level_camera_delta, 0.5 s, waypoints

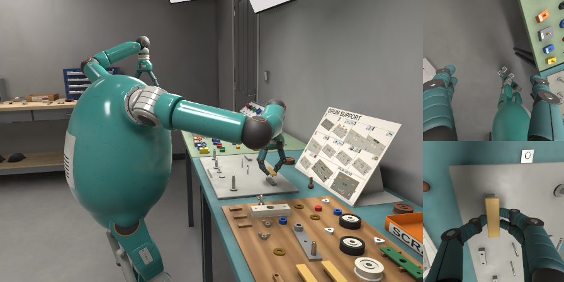R 214 413 1192, -5 100 -1, -98 -5 -18, 15, tips 0 -17 145, 12 15 146, -12 15 146. L -362 143 1815, -2 100 2, 94 2 -34, 126, tips 0 75 145, 12 -74 147, -12 -74 147. Base. Camera 469, -1 24 97, 100 2 0

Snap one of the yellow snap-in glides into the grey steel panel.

R501507499500500500486t500529485i500474487m500474487 L500500500 B500500500
